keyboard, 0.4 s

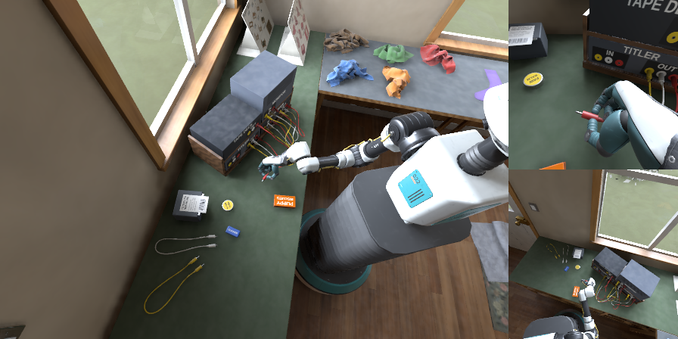R 86 987 496, -21 86 -47, -80 12 59, 1, tips 17 35 106, 18 57 108, 7 45 63, -10 43 57, -22 42 51. Base. Camera 1054, 3 88 48, 100 -3 0

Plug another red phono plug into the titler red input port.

> a6 r40 w15 k3 e16 x1 thumb 1 3 -1 index 1 -3 -2 ring 0 1 -1
